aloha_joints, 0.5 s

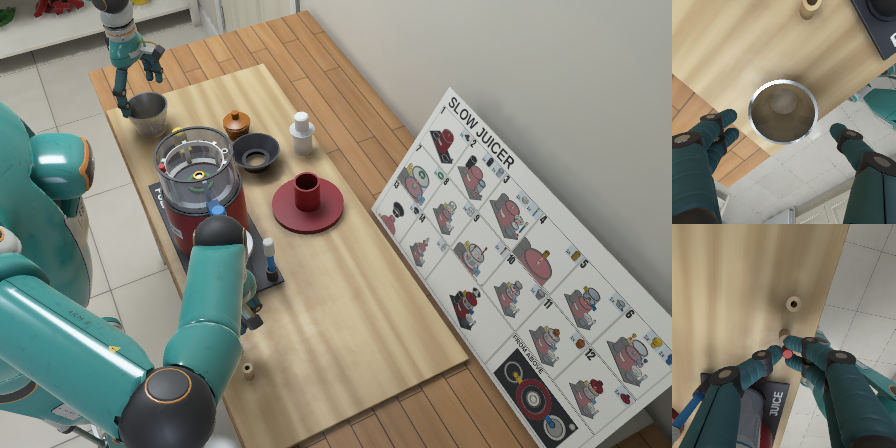R joints 69 82 -75 133 -98 75 53, 306 -274 77, -4 -1 -100, -97 -24 5, 1, tips 0 -10 146, 12 8 147, -12 8 147. L joints 73 95 -78 128 -90 71 -85, 332 343 117, 0 0 -100, -71 -70 -1, 103, tips 0 61 146, 12 -59 147, -12 -59 147. Torso joints 484. Base. Camera 217 -823 1007, 28 56 -78, 89 -45 0
[1.281, 1.657, -1.353, 2.236, -1.574, 1.240, -1.487, 0.82, 0.000, 0.061, 0.146, 0.012, -0.059, 0.147, -0.012, -0.059, 0.147, 1.196, 1.435, -1.317, 2.320, -1.715, 1.313, 0.926, 0.01, 0.000, -0.010, 0.146, 0.012, 0.008, 0.147, -0.012, 0.008, 0.147, 0.484, 0.000, 0.000, 0.000]

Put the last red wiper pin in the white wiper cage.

[1.281, 1.657, -1.353, 2.236, -1.574, 1.240, -1.488, 0.82, 0.000, 0.061, 0.146, 0.012, -0.059, 0.147, -0.012, -0.059, 0.147, 1.249, 1.477, -1.270, 2.348, -1.624, 1.359, 0.916, 0.00, 0.000, -0.008, 0.145, 0.012, 0.007, 0.146, -0.012, 0.007, 0.146, 0.484, 0.000, 0.000, 0.000]
